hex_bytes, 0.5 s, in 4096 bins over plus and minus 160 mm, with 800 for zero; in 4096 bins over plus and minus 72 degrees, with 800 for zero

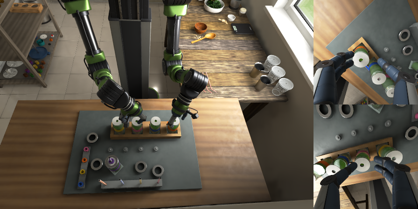R -65 769 359, 0 100 0, -99 0 12, 39, tips 0 -29 146, 12 27 147, -12 27 147. L 144 772 367, 2 100 -10, -67 -6 -74, 55, tips 0 37 146, 12 -35 147, -12 -36 147. Base. Camera 1808, 5 86 51, 100 -6 0

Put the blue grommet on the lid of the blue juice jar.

CC2B0F6AE8037F4A5FC5380081C7FA8007F77F980080A7F5B1F9E6869634A2DA36C74800786801800872801800875802800800800
